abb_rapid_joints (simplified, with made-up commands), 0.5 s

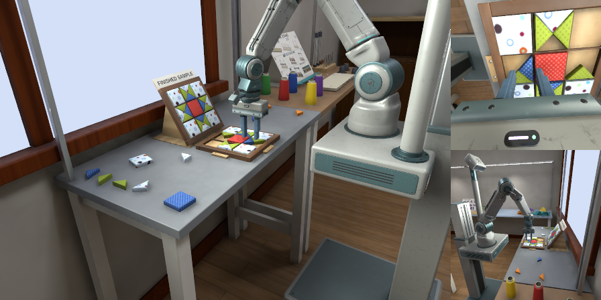R joints 8 32 46 128 -40 36 -27, 396 193 884, 0 0 -100, 100 7 0, 35. Torso joints 516. Base. Camera -170 1061 1300, 56 -72 -41, -80 -60 -4
MoveAbsJ [8.5,31.7,45.5,127.9,-40.2,35.6,-26.9], v10, fine, tool0;
g_MoveTo 35.0;
Set_torso [516.0];
Set_base [0.0,0.0,0.0];

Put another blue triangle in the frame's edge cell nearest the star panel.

MoveAbsJ [27.7,31.2,49.0,123.9,-36.6,40.6,-43.1], v300, fine, tool0;
g_MoveTo 44.8;
